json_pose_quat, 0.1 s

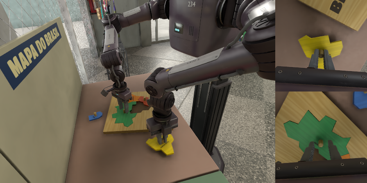R 430 -93 866, -1 0 -100, 30 -95 0, 36. L 374 183 865, 0 0 -100, -99 12 0, 12. Base. Camera 614 534 1382, -34 -77 -54, -89 45 -9
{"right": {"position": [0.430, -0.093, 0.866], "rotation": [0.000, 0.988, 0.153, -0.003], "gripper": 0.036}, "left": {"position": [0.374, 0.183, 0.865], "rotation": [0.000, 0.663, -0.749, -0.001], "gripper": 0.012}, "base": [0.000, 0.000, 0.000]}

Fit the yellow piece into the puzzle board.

{"right": {"position": [0.443, -0.100, 0.880]}, "left": {"position": [0.371, 0.155, 0.893], "rotation": [0.001, 0.695, -0.719, -0.001], "gripper": 0.000}}
